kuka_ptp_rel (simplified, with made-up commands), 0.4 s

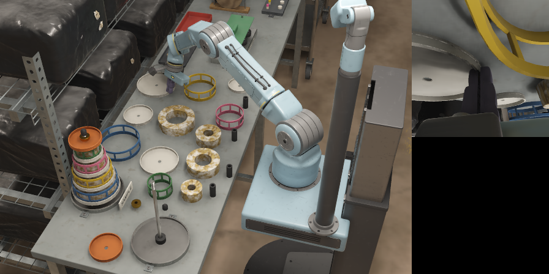R joints 32 64 -9 65 13 68 46, 618 -343 19, 16 27 -95, -87 50 0, 1. Torso joints 514. Base. Camera -85 1289 1382, 24 -70 -68, -95 -30 -3

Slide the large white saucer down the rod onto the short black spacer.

PTP_REL {A1 -1.40, A2 -4.84, A3 0.33, A4 6.10, A5 -0.17, A6 -1.08, A7 -0.94}
GRIP(0.0)
